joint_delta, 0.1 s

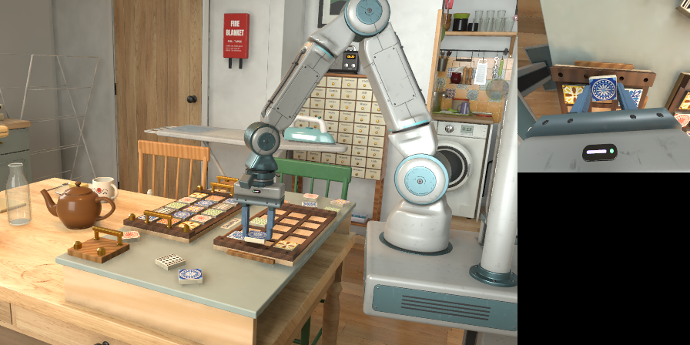R joints 12 20 27 130 -17 32 -59, 424 79 163, 1 0 -100, 100 -4 1, 47. Torso joints 516. Base. Camera 201 1093 556, 21 -95 -23, -97 -23 4

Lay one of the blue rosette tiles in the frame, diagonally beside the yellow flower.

R564479488529516488455491 B500500500
